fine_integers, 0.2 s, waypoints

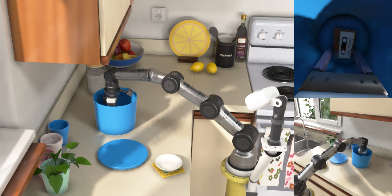R 577 -214 17, 0 0 -100, 1 100 0, 63. Camera 244 1577 1101, 9 -88 -47, -99 -10 1
57658,-21437,1723,189,31402,-25,6292

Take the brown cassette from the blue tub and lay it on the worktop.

57659,-21437,5023,191,31404,-27,5000
